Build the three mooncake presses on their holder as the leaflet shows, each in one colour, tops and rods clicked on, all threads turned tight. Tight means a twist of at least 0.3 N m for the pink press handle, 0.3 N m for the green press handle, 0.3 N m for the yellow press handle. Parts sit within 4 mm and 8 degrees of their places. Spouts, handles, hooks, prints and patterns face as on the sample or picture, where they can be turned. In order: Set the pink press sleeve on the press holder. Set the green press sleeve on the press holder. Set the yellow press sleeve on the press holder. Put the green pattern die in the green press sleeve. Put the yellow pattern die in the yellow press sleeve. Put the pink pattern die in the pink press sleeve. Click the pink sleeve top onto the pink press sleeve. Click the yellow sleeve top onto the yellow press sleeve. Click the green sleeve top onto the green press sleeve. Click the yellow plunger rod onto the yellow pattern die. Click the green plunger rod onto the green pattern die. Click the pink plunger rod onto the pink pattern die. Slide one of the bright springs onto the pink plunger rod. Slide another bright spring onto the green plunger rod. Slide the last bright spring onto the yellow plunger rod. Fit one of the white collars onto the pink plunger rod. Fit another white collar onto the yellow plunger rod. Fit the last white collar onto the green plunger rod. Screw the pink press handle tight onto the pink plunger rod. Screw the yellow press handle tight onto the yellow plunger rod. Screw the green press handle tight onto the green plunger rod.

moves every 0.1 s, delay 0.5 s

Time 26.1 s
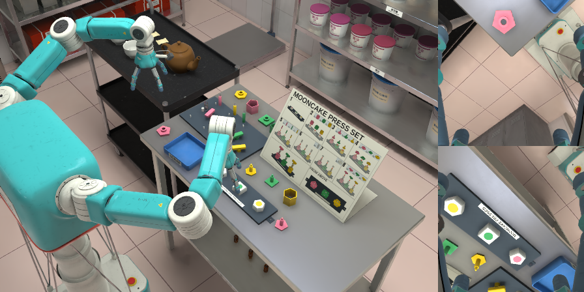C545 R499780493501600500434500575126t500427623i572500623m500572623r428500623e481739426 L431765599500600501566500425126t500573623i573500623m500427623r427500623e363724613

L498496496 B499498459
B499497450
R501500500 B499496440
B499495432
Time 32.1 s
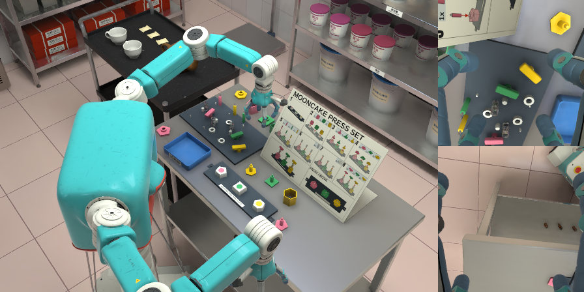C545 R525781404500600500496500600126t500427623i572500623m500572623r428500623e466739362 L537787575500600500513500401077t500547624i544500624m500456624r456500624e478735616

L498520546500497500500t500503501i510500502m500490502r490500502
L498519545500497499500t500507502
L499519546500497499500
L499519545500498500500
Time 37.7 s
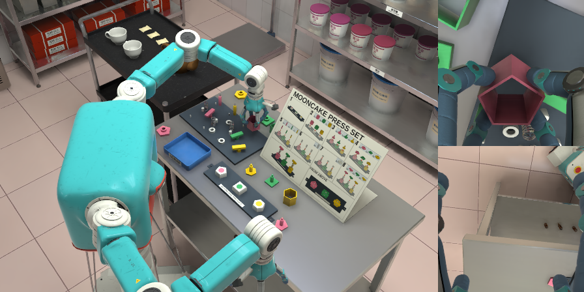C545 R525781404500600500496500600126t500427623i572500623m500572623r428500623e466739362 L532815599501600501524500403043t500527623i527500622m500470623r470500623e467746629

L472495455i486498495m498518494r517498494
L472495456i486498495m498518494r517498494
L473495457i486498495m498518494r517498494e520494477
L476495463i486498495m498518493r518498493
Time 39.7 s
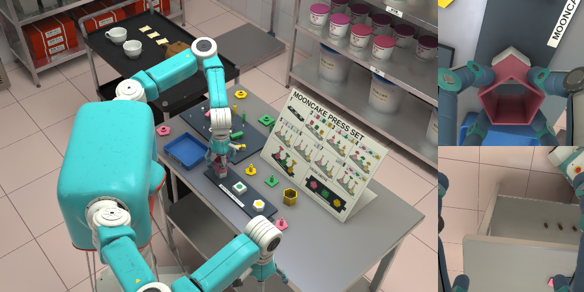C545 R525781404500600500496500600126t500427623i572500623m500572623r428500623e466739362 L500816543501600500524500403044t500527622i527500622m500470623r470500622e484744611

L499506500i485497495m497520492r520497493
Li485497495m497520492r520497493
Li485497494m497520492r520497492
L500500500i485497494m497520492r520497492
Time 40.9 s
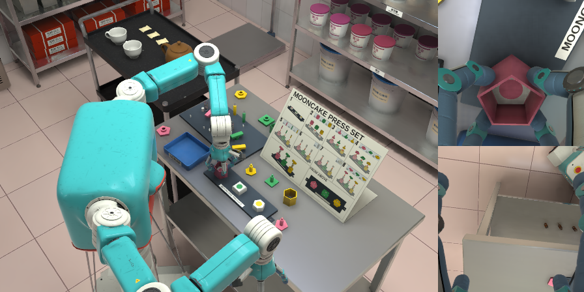C545 R525781404500600500496500600126t500427623i572500623m500572623r428500623e466739362 L500824543501600500523500403044t500527622i527500622m500470623r470500622e486749611

L508475518499498499500m500493500r493500500
L515481530498497499500i505500500
L520492539498497499500e476493525
L523499544498497499500
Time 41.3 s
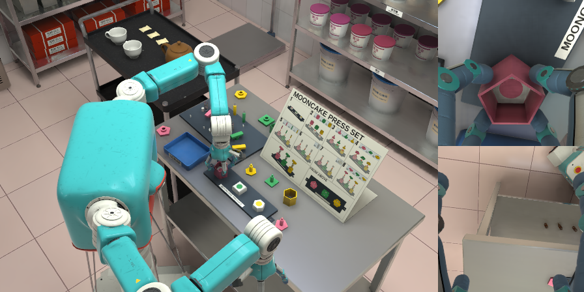C545 R525781404500600500496500600126t500427623i572500623m500572623r428500623e466739362 L500823543501600500523500403050t500531623i530500623m500468623r467500623e485748611

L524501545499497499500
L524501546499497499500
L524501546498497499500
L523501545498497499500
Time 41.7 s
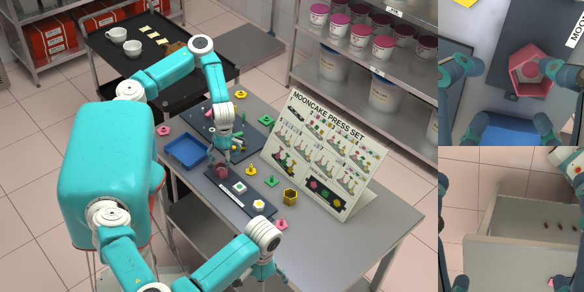C545 R525781404500600500496500600126t500427623i572500623m500572623r428500623e466739362 L504814550502600499526498403067t500540623i539500623m500460623r460500623e479743617

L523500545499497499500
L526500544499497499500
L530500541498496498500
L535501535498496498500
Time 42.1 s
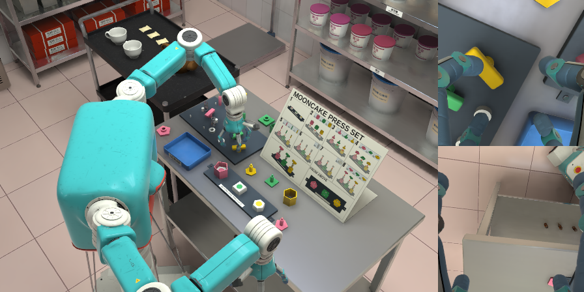C545 R525781404500600500496500600126t500427623i572500623m500572623r428500623e466739362 L514814570503600497530496405067t500540622i540500623m500459623r459500623e469743627

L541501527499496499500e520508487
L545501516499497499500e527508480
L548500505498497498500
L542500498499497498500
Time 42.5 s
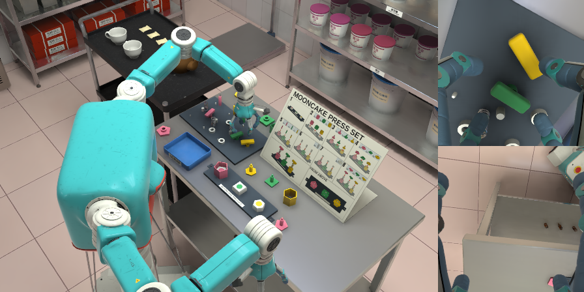C545 R525781404500600500496500600126t500427623i572500623m500572623r428500623e466739362 L525815591504600495535494406067t500540622i540500623m500459623r459500623e463745631

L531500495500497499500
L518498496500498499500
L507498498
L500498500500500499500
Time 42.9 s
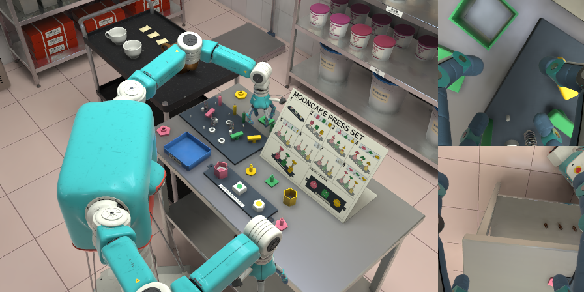C545 R525781404500600500496500600126t500427623i572500623m500572623r428500623e466739362 L543816603506600492540490409068t500540622i540500623m500459623r459500623e471748627

hold
hold
L499507501500499500500
L498514502500498500500
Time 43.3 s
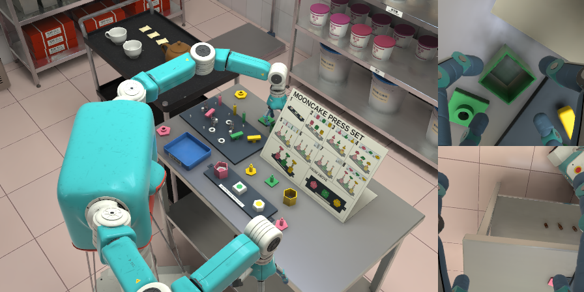C545 R525781404500600500496500600126t500427623i572500623m500572623r428500623e466739362 L557817602507599491543489410068t500540622i540500623m500459623r459500623e482752616

L498517502500498500500
L499517501
L499515500
L499510500
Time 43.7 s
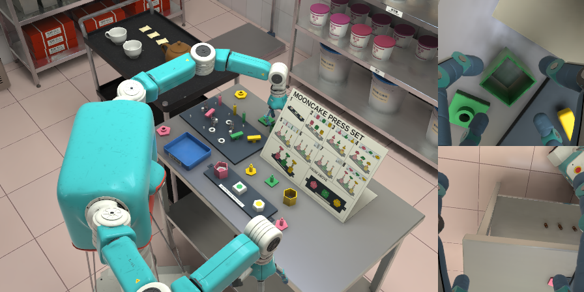C545 R525781404500600500496500600126t500427623i572500623m500572623r428500623e466739362 L557816602508599491543488410068t500540622i540500623m500459623r459500623e482752616

L499505500
hold
hold
hold
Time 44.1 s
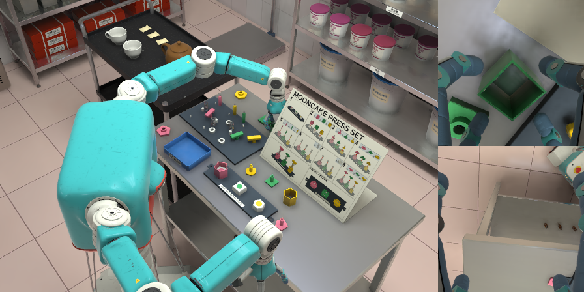C545 R525781404500600500496500600126t500427623i572500623m500572623r428500623e466739362 L557824602508599491545488411068t500540622i540500623m500459623r459500623e482756616

L499487500
L499477500
L499474500
L499477500
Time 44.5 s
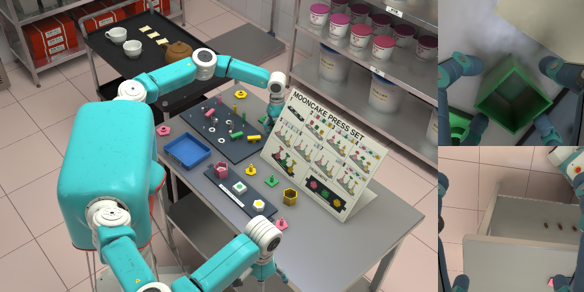C545 R525781404500600500496500600126t500427623i572500623m500572623r428500623e466739362 L557827602508599491545488411068t500540622i540500623m500459623r459500623e482758616

L499486500
L499495499
hold
L499498500
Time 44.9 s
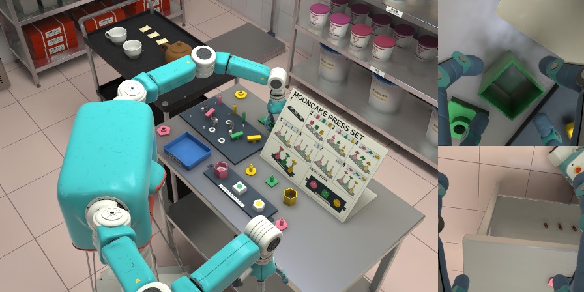C545 R525781404500600500496500600126t500427623i572500623m500572623r428500623e466739362 L557821602508599491545488411068t500540622i540500623m500459623r459500623e482756616

L499500500
L499506500
L500513500
L500516500
L499517500
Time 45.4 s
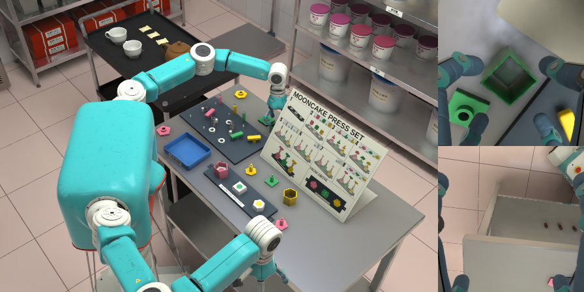C545 R525781404500600500496500600126t500427623i572500623m500572623r428500623e466739362 L557817602508599491545488411068t500540622i540500623m500459623r459500623e481753617

L499514500
L499510500
L499505500
hold
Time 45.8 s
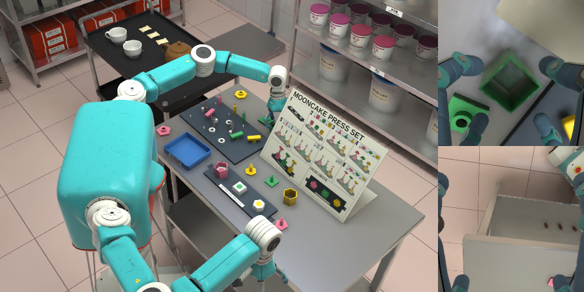C545 R525781404500600500496500600126t500427623i572500623m500572623r428500623e466739362 L557821602508599491545488411068t500540622i540500623m500459623r459500623e482754616

hold
hold
L499487500
L499477500
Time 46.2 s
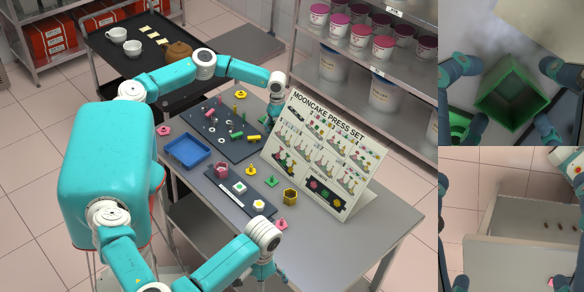C545 R525781404500600500496500600126t500427623i572500623m500572623r428500623e466739362 L557827602508599491545488411068t500540622i540500623m500459623r459500623e482758616

L499474500
L499477500
L499485500
hold
hold
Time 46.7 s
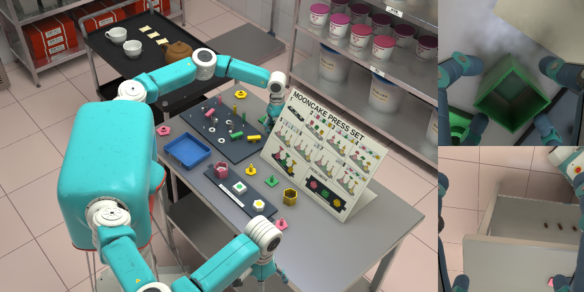C545 R525781404500600500496500600126t500427623i572500623m500572623r428500623e466739362 L557826602508599491545488411068t500540622i540500623m500459623r459500623e482757616

hold
L499506500
L499514500
L500518500
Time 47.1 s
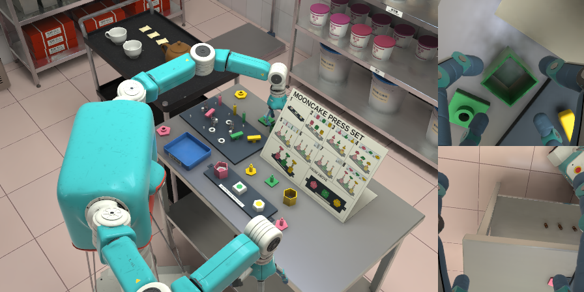C545 R525781404500600500496500600126t500427623i572500623m500572623r428500623e466739362 L557817602508599491545488411068t500540622i540500623m500459623r459500623e481753617

L500517500
L499513500
L499510500
L499505500
hold
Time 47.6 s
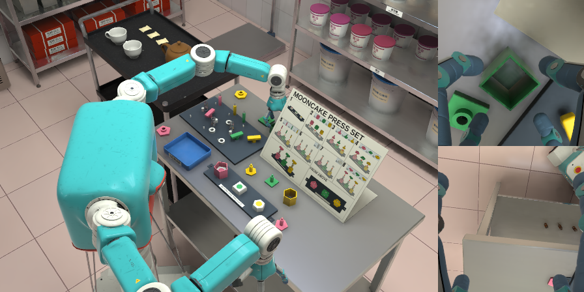C545 R525781404500600500496500600126t500427623i572500623m500572623r428500623e466739362 L557820602508599491545488411068t500540622i540500623m500459623r459500623e481755617

hold
Lt500496500i496500500m500504500r504500500
Lt500489500i488500500m500512500r512500500
hold
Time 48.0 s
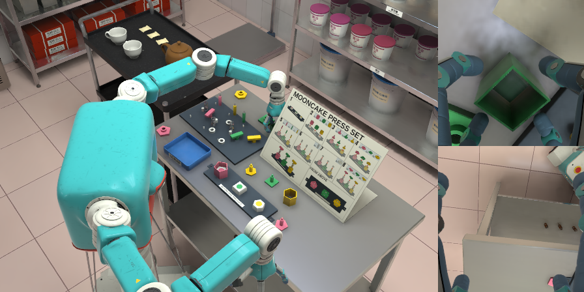C545 R525781404500600500496500600126t500427623i572500623m500572623r428500623e466739362 L557827602508599491545488411068t500540622i540500623m500459623r459500623e482758616

Lt500497500i495500499m500505499r505500499
Lt500486496i480500493m500520493r520500493
Lt500499500i497500500m500503500r503500500
Lt500487495i481500493m500519493r519500493
Lt500479491i470500485m500529485r530500485
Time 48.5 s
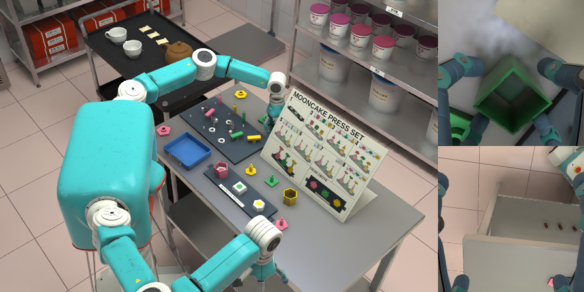C545 R525781404500600500496500600126t500427623i572500623m500572623r428500623e466739362 L557827602508599491545488411061t500537623i537500623m500462623r462500623e482758616

L499497500t500478490i469500483m500530484r531500484
L499487500499499500500t500482492i472500486m500527486r528500486
L499475500t500484493i475500488m500524488r525500488
L497463500500498500500t500485494i478500490m500522490r522500490
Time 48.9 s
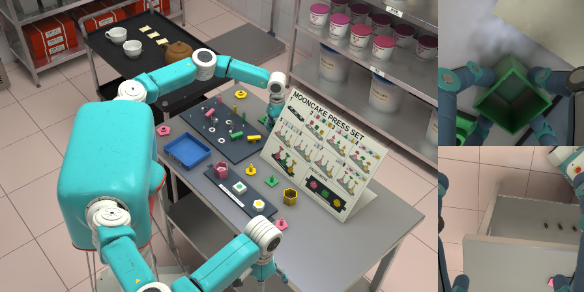C545 R525781404500600500496500600126t500427623i572500623m500572623r428500623e466739362 L557827602508599491545488411041t500528622i527500621m500473621r473500621e482758616

L491457500t500487495i479500491m500520491r521500491e491475508
L475465501500497500500i480500491r520500491e479475520
L459480500500496500500t500488495m500519492r519500492e468480529
L455492489500496500500i481500492m500518493
